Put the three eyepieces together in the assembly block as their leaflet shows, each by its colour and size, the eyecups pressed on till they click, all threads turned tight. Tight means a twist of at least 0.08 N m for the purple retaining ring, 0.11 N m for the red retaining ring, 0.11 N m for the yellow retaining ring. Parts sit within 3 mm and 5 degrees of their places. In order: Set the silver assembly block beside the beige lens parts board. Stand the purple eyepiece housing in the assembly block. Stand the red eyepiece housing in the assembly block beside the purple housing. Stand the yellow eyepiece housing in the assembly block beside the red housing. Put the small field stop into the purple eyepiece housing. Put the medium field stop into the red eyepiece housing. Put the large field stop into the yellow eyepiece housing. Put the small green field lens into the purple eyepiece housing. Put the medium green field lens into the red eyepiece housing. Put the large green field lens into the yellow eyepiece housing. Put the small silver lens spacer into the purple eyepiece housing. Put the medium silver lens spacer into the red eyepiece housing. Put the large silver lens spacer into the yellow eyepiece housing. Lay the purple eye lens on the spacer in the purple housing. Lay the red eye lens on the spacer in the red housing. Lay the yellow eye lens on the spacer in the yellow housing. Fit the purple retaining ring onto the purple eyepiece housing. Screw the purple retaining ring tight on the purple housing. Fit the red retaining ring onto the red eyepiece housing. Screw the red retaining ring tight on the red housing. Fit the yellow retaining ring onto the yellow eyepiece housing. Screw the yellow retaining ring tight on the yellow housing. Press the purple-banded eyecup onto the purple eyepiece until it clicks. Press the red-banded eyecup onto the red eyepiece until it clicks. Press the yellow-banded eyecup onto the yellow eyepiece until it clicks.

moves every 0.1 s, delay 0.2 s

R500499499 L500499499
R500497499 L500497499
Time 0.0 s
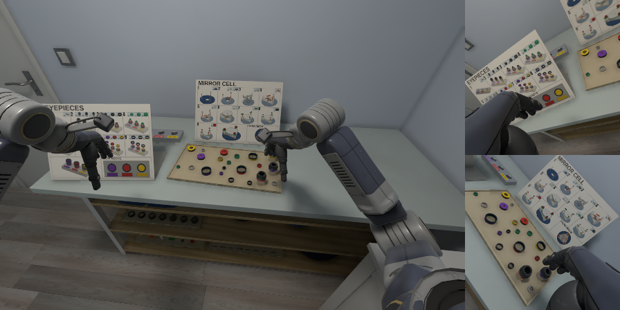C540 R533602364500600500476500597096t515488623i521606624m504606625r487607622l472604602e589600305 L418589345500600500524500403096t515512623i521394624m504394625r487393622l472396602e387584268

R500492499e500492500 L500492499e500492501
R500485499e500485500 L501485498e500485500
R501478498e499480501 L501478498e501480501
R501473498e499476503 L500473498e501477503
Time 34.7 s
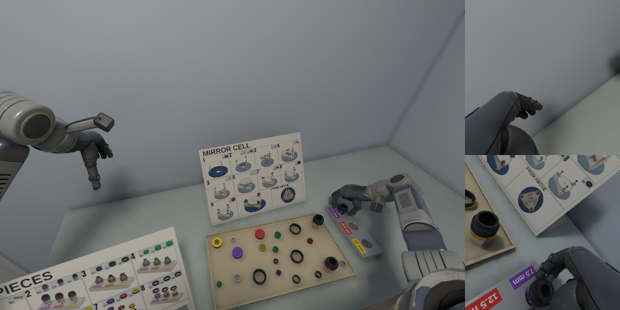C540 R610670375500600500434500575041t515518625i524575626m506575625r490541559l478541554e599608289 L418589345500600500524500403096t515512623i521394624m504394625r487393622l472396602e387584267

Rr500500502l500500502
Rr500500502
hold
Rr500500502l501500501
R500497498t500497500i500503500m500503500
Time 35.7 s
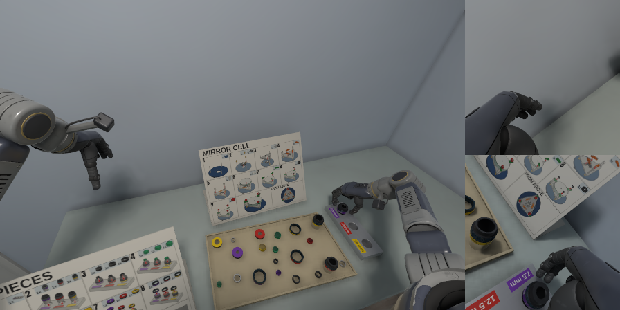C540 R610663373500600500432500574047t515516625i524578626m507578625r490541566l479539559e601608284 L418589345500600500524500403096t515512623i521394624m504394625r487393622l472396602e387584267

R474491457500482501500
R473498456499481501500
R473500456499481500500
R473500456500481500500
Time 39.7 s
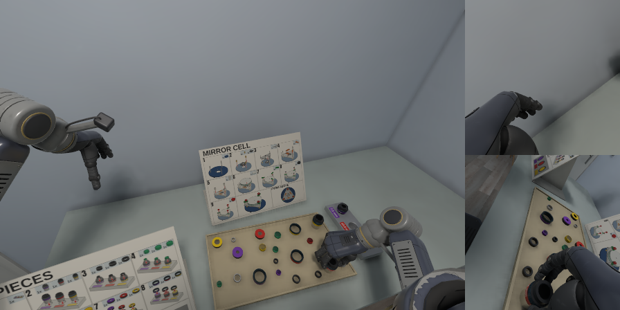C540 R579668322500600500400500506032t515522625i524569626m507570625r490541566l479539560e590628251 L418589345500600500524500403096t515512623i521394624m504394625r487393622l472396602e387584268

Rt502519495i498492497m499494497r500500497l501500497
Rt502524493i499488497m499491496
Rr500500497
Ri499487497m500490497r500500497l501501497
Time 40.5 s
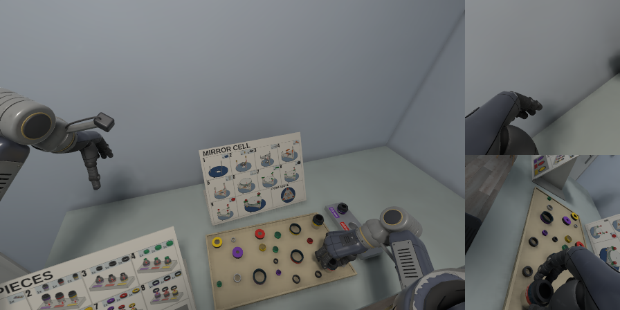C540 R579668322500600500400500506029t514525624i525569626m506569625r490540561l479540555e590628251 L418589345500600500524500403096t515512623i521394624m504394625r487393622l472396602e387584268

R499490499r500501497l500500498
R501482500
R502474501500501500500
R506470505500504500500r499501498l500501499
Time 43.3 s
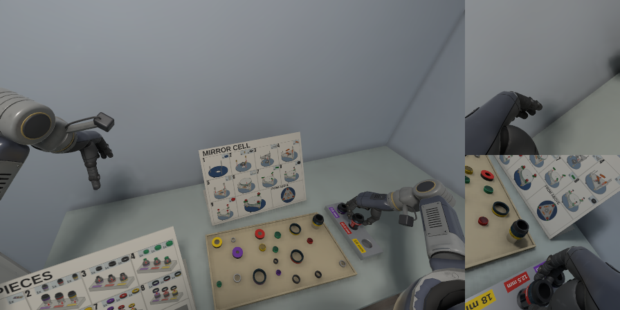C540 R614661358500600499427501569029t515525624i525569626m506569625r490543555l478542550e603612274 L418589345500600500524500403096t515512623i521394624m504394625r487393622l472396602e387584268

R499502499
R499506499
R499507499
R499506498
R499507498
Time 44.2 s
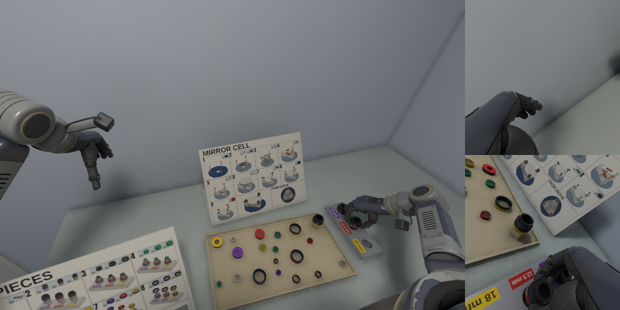C540 R614668358500600499427501569029t515525624i525568626m506569625r490543555l478542550e601614274 L418589345500600500524500403096t515512623i521394624m504394625r487393622l472396602e387584268

R499502498
hold
R499502499500500500500
Rt501516496i498490497m500493498
Rt500506499i499497499m500498499
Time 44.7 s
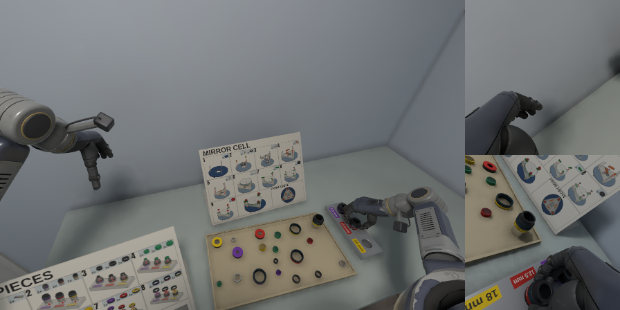C540 R615669358500600500427500569029t515525624i525568626m506569625r490543555l478542550e601614275 L418589345500600500524500403096t515512623i521394624m504394625r487393622l472396602e387584268

Rt500499500i500501500m500501500
Rt500498500i500503500m500503500
Rt500497500i500504500m500504500
Rt500497500i500505500m500504500
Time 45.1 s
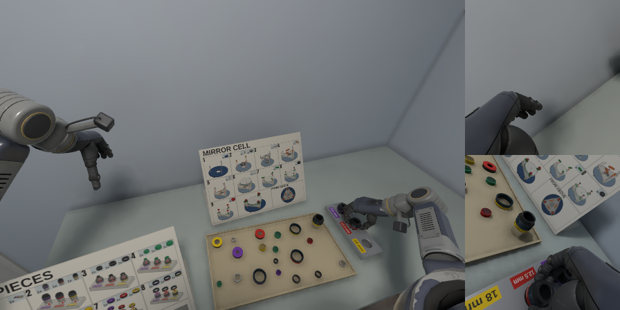C540 R614669358500600500427500569033t514522624i524569625m506570625r490543555l478542550e601614275 L418589345500600500524500403096t515512623i521394624m504394625r487393622l472396602e387584268

Rt501497500i500505500r500499504l500498504
Rl500499503
Rr500498507l501498506
Ri499500500m500501501r500499504l501499503
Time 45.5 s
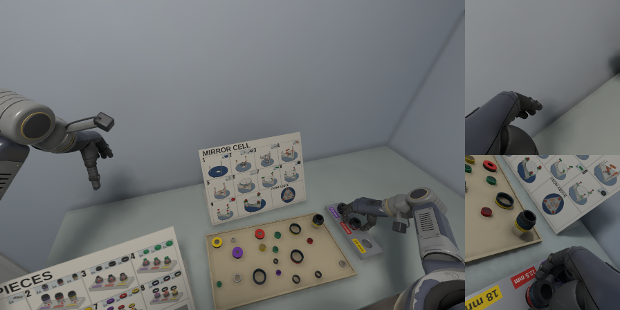C540 R614669358500600500427500569040t515519624i524575625m506574625r490542558l478540553e601614275 L418589345500600500524500403096t515512623i521394624m504394625r487393622l472396602e387584268

Rr500500502l500500502
Rr500500502l500500502
Rr500500502
R500497498t500497500i500503500m500503500
R499489498r500500502l501500502e505496498
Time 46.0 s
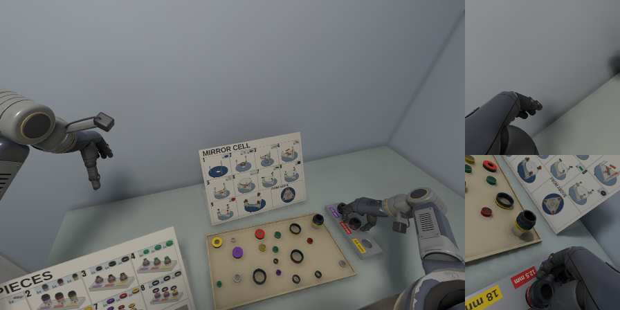C540 R614669358500600500427500569041t515518624i523575625m506575626r490541563l478539557e601614275 L418589345500600500524500403096t515512623i521394624m504394625r487393622l472396602e387584268

R497480499r500500502
R487472500t500499500
R475471501
R463480502
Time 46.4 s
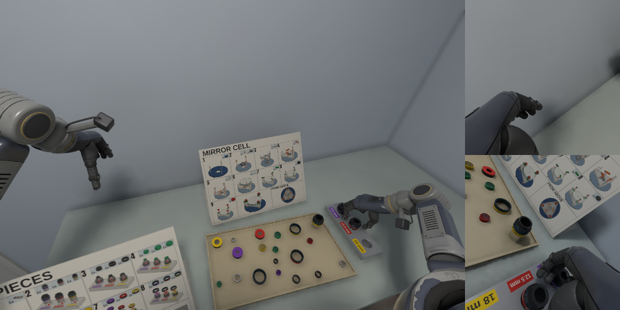C540 R612662358500600500427500569047t515516624i524578625m506578626r490541566l479539559e602613273 L418589345500600500524500403096t515512623i521394624m504394625r487393622l472396602e387584268

R457490503
R457496503
R461498503e492508499
R467499502e494506500
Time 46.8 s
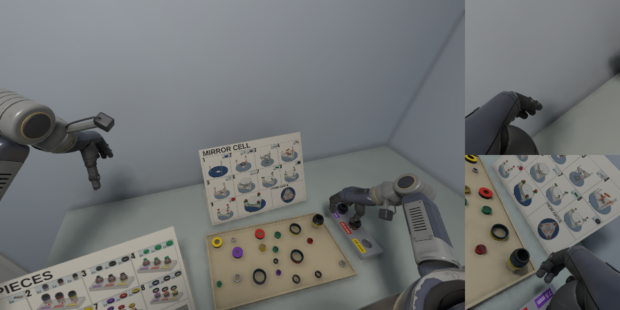C540 R595656359501600500427501569047t515516624i524578625m506578626r490541566l479539559e599618271 L418589345500600500524500403096t515512623i521394624m504394625r487393622l472396602e387584268

R473499501e494505501
R479499501
R485499500
R492499500
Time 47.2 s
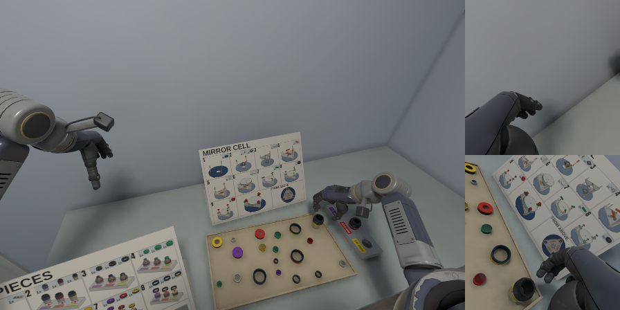C540 R583656361500600500427501569047t515516624i524578625m506578626r490541566l479539559e596620270 L418589345500600500524500403096t515512623i521394624m504394625r487393622l472396602e387584268

hold
hold
hold
hold
hold
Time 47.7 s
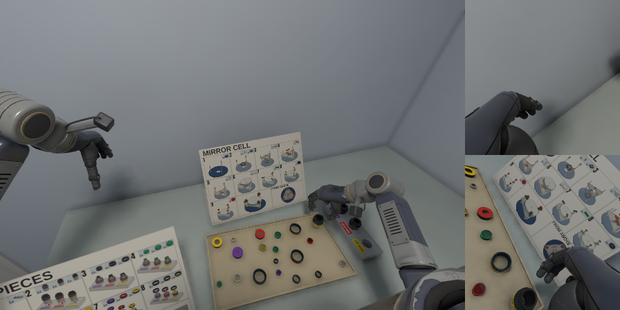C540 R581656361500600500427500569047t515516624i524578625m506578626r490541566l479539559e595621271 L418589345500600500524500403096t515512623i521394624m504394625r487393622l472396602e387584268

R501500498
hold
R500500499
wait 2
R499507498
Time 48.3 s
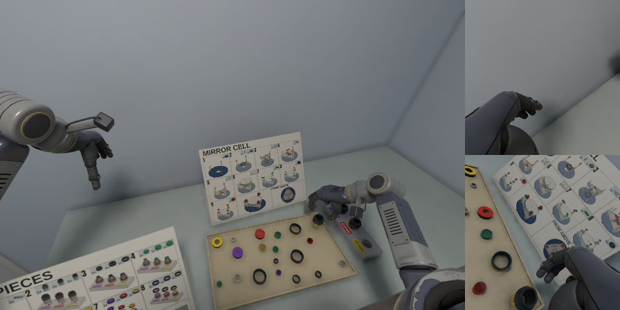C540 R581656361500600500427500569047t515516624i524578625m506578626r490541566l479539559e595621270 L418589345500600500524500403096t515512623i521394624m504394625r487393622l472396602e387584268

R499516498
R500519499
R500517499
R499514499
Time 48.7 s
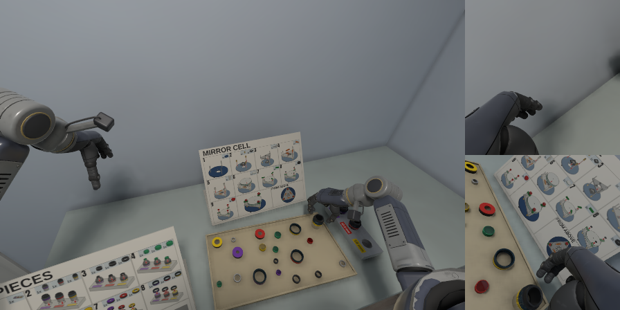C540 R581662361500600500427500569047t515516624i524578625m506578626r490541566l479539559e594622270 L418589345500600500524500403096t515512623i521394624m504394625r487393622l472396602e387584268

R500510499
R500504499
hold
hold
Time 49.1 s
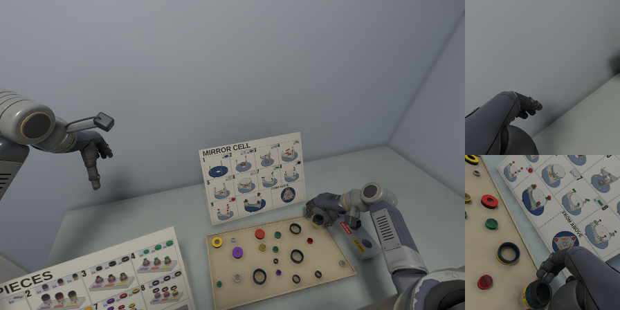C540 R581667361500600500427500569047t515516624i524578625m506578626r490541566l479539559e592624269 L418589345500600500524500403096t515512623i521394624m504394625r487393622l472396602e387584268

Rt500505500i500495500m500494500
hold
Rt500505500i500495500m500494500
Rt500505500i500495500m500494500
Rt500504500i500495500m500494500
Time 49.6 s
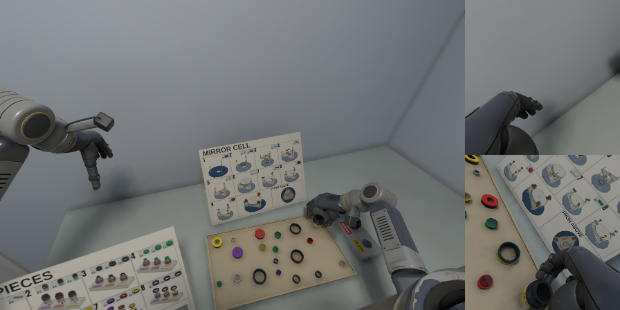C540 R581667361500600500427500569038t515520624i523573625m506572626r490541566l479539559e592624269 L418589345500600500524500403096t515512623i521394624m504394625r487393622l472396602e387584268

Rt500504500i500495500m500494500
Rt500499500i500495500m500499499
Rt500508498i500497499m500496498
R500500498t501517496i499494498m500493497r500500497l500500497
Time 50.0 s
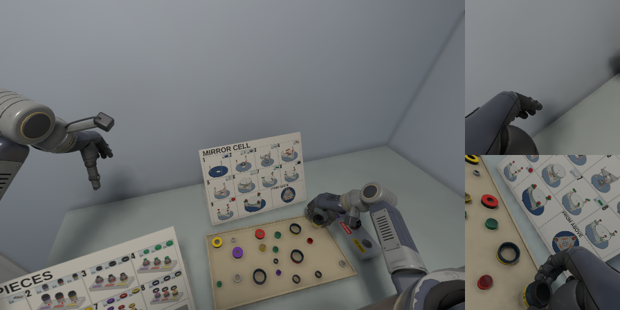C540 R581667361500600500427500569032t515521625i524569626m506568626r490541566l479539559e592624269 L418589345500600500524500403096t515512623i521394624m504394625r487393622l472396602e387584268

Rt502521495i499493498m500491497
Rt501516497i499494499m500493498r500500497
Ri499493499m500492498r500500497l501501498
Ri499493498l501501498
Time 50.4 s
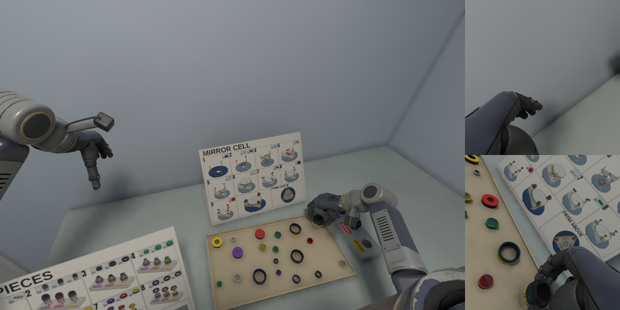C540 R581667360500600500427500569030t515523624i524569625m506568625r490541563l479539557e592624269 L418589345500600500524500403096t515512623i521394624m504394625r487393622l472396602e387584268

Rr500500497l501501498
Rr500500497l500500498
R500496499
R500490499t501516496r500501497l500500498
R501482499
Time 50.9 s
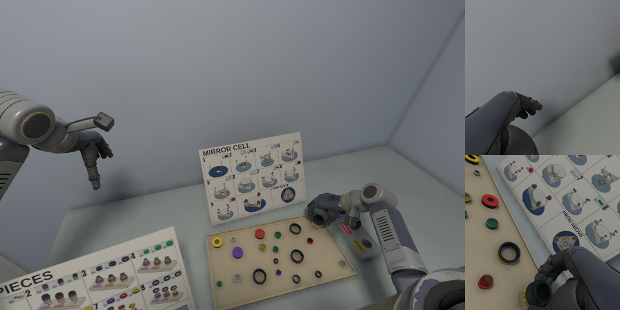C540 R581667360500600500427500569030t515523624i524568625m506568626r490541559l479540554e592624269 L418589345500600500524500403096t515512623i521394624m504394625r487393622l472396602e387584268

R502476498e509493502
R509472494t501516496i499492498m500492497r500501499l500501499e511491500
R518471489t502518495i499491498m500491496l500501499e512491497
R529476484t502521495i499490498m500490496r499501499e512491493
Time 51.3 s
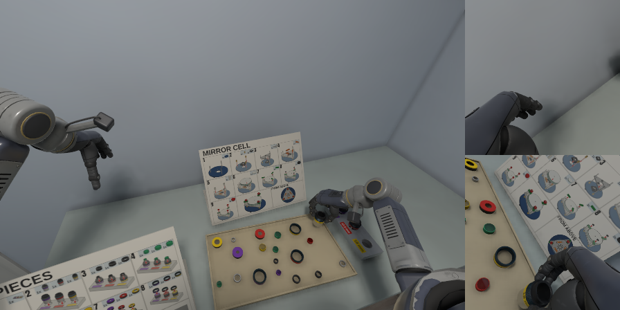C540 R582658360500600500427500569030t515523624i524569625m506568626r490541557l479541552e596621269 L418589345500600500524500403096t515512623i521394624m504394625r487393622l472396602e387584268

R538486479t502522494m500489496r499501499
R543494477
R545498476
R542501477
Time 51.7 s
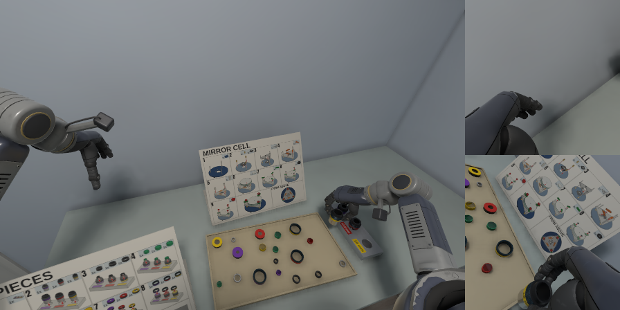C540 R596650353500600500427500569029t516524624i524568625m506568625r490543556l478542551e600618265 L418589345500600500524500403096t515512623i521394624m504394625r487393622l472396602e387584268

R538505478
R531510482
R522516488
R512518493e501499497
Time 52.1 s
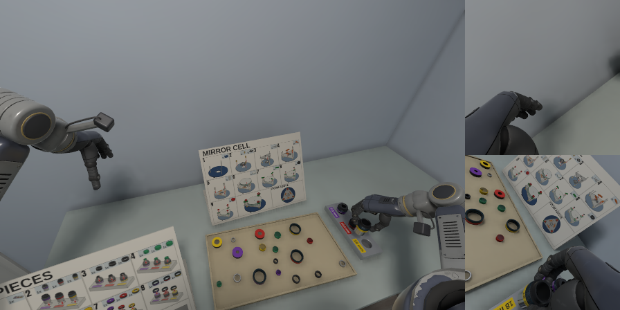C540 R614652344500600500427500569029t516524624i524568625m507568625r490543556l478542551e603616261 L418589345500600500524500403096t515512623i521394624m504394625r487393622l472396602e387584268

R504516496
R501510498
R499504499
hold
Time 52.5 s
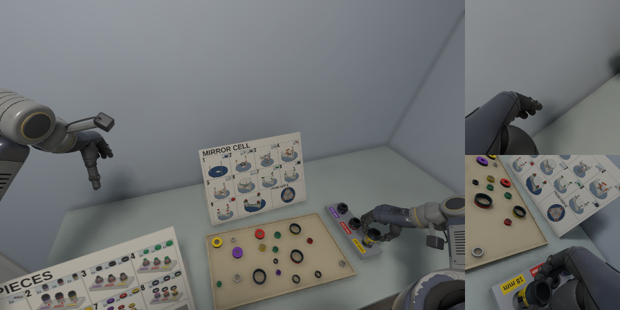C540 R619660341500600500427500569029t516524624i524568625m507568625r490543556l478542551e603617260 L418589345500600500524500403096t515512623i521394624m504394625r487393622l472396602e387584268

R499499499
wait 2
R500502499
R500506499
R500506499
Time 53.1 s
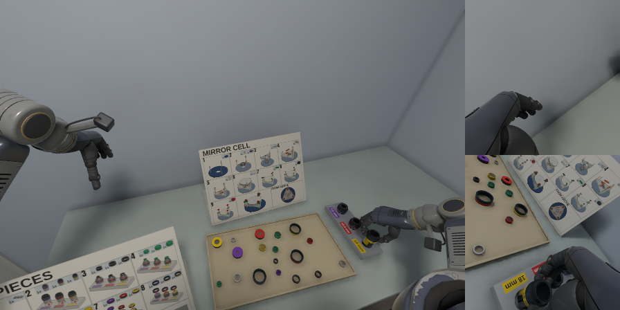C540 R619660341500600500427500569029t516524624i524568625m507568625r490543556l478542551e602617260 L418589345500600500524500403096t515512623i521394624m504394625r487393622l472396602e387584268

R500506499
R500507499i498489497
R499509499
R499509499
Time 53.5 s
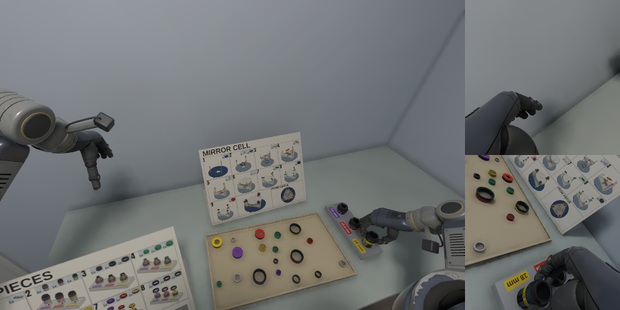C540 R619664341500600500427500569029t516524624i524568625m507568625r490543556l478542551e602617261 L418589345500600500524500403096t515512623i521394624m504394625r487393622l472396602e387584268

R499509499
R499505499
hold
hold
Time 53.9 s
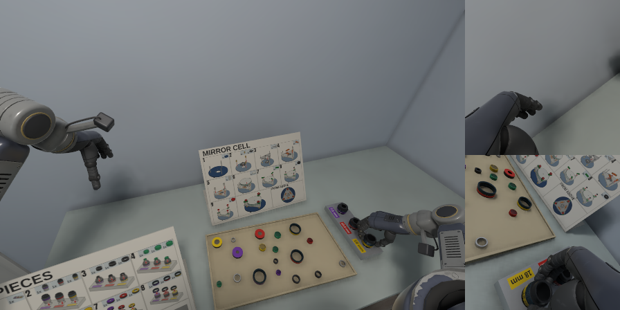C540 R619668341500600500427500569029t516523624i524568625m507567625r490543556l478542551e601618261 L418589345500600500524500403096t515512623i521394624m504394625r487393622l472396602e387584268

hold
Rt501511498i499495499m500495499
Rt499500500i500500501m500499500
Rt500499500i500502500m500501500
Rt500498500i500503500m500503500
Rt500497500i500504500m500504500
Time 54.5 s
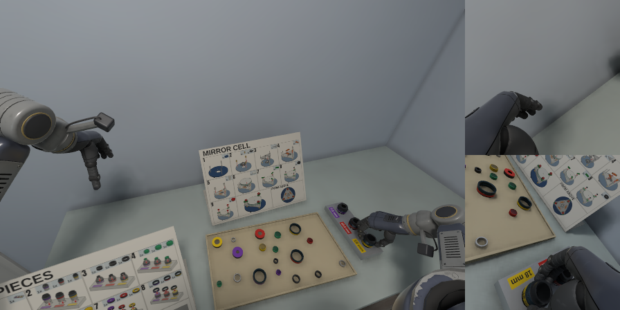C540 R619668342500600500427500569031t516522625i524569626m507568625r490543556l478542551e601618261 L418589345500600500524500403096t515512623i521394624m504394625r487393622l472396602e387584268

Rt500496500i500505500m500506500r500499502l500499502
Rr500499504l500499504
Rt500499500l500499503
R500499499t500501500r500499506l501499505
